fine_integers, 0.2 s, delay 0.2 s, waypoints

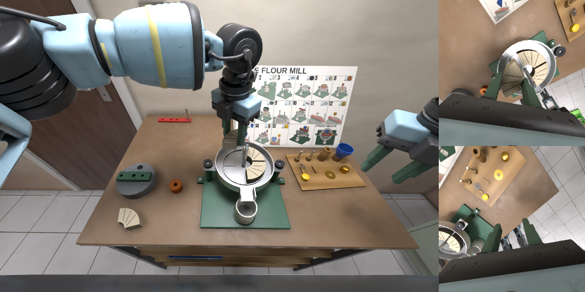R 368 -341 201, 0 0 -100, -53 -85 0, 44. L 496 -39 182, -4 -4 -100, -71 -70 5, 40. Base. Head 0 47. Camera 183 0 476, 68 0 -73, 0 -100 0
36826,-34091,20132,30178,-8610,56,4440,49606,-3928,18181,28514,-11938,-307,4039,0,0,0,4,8191

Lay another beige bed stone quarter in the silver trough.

36834,-34082,20128,30224,-8515,92,4440,49070,-4252,13830,28485,-12082,-272,3454,7,3,-2,-12,8164
